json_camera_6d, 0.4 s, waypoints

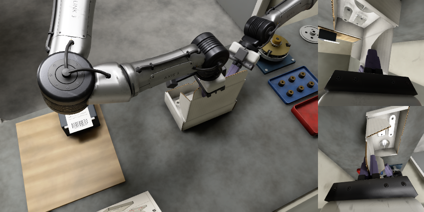R 141 -47 784, 13 45 88, -42 -78 47, 2. L 239 -100 900, -49 84 23, 78 54 -31, 0. Base. Camera 866, 2 -52 -85
{"right": {"position": [0.141, -0.047, 0.784], "rotation": [-0.899, 0.430, -0.085, -0.417, -0.780, 0.466], "gripper": 0.002}, "left": {"position": [0.239, -0.100, 0.900], "rotation": [0.383, -0.026, 0.923, 0.784, 0.538, -0.310], "gripper": 0.000}, "base": [0.000, 0.000, 0.000]}

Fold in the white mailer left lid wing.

{"right": {"position": [0.141, -0.047, 0.784], "rotation": [-0.897, 0.434, -0.081, -0.419, -0.780, 0.465], "gripper": 0.000}, "left": {"position": [0.265, -0.113, 0.909], "rotation": [0.481, 0.056, 0.875, 0.636, 0.665, -0.393], "gripper": 0.001}, "base": [0.000, 0.000, 0.000]}
